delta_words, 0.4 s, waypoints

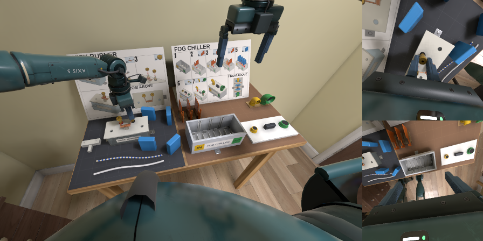R 166 181 395, 0 100 -1, 98 0 21, 110. L -209 418 411, 0 100 -1, 43 0 -90, 20. Base. Camera 526, 0 74 67, 100 0 0

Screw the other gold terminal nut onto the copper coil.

R right 0 L down 5 tipaway 0 close 10
